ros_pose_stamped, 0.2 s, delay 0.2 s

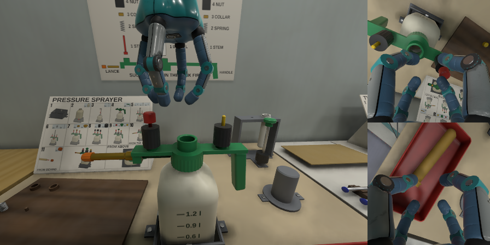R 286 -326 109, 2 46 -89, 100 -7 -1, 43, tips 0 -29 123, 28 0 123, 0 28 123, -28 0 123. L 361 25 302, -1 1 -100, -96 27 1, 38, tips 0 26 123, 26 0 123, 0 -25 123, -26 0 123. Base. Head 2 17. Camera 170 3 320, 95 3 -30, 3 -100 0
right_pose: {position: {x: 0.2859, y: -0.3260, z: 0.1086}, orientation: {x: -0.711, y: -0.663, z: -0.169, w: 0.163}}
right_gripper: {position: 0.0432}
right_thumb: {thumb_x: 0.0000, thumb_y: -0.0286, thumb_z: 0.1228}
right_index: {index_x: 0.0283, index_y: 0.0000, index_z: 0.1230}
right_middle: {middle_x: 0.0000, middle_y: 0.0279, middle_z: 0.1234}
right_ring: {ring_x: -0.0279, ring_y: 0.0000, ring_z: 0.1227}
left_pose: {position: {x: 0.3607, y: 0.0254, z: 0.3019}, orientation: {x: 0.606, y: -0.796, z: -0.007, w: 0.002}}
left_gripper: {position: 0.0377}
left_thumb: {thumb_x: 0.0000, thumb_y: 0.0256, thumb_z: 0.1231}
left_index: {index_x: 0.0256, index_y: 0.0000, index_z: 0.1227}
left_middle: {middle_x: 0.0000, middle_y: -0.0254, middle_z: 0.1228}
left_ring: {ring_x: -0.0256, ring_y: 0.0000, ring_z: 0.1235}
base: {forward: 0.0000, left: 0.0000, turn_left: 0.000}
head: {pan: 0.030, tilt: 0.300}

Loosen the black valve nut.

right_pose: {position: {x: 0.2859, y: -0.3259, z: 0.1090}, orientation: {x: -0.711, y: -0.663, z: -0.169, w: 0.164}}
right_gripper: {position: 0.0434}
right_index: {index_x: 0.0282, index_y: 0.0000, index_z: 0.1231}
right_middle: {middle_x: 0.0000, middle_y: 0.0277, middle_z: 0.1234}
right_ring: {ring_x: -0.0288, ring_y: 0.0000, ring_z: 0.1229}
left_pose: {position: {x: 0.3816, y: -0.0501, z: 0.3004}, orientation: {x: 0.432, y: -0.902, z: -0.005, w: 0.000}}
left_gripper: {position: 0.0379}
left_thumb: {thumb_x: 0.0000, thumb_y: 0.0251, thumb_z: 0.1230}
left_index: {index_x: 0.0257, index_y: 0.0000, index_z: 0.1226}
left_middle: {middle_x: 0.0000, middle_y: -0.0255, middle_z: 0.1228}
left_ring: {ring_x: -0.0265, ring_y: 0.0000, ring_z: 0.1235}
base: {forward: 0.0000, left: 0.0000, turn_left: 0.001}
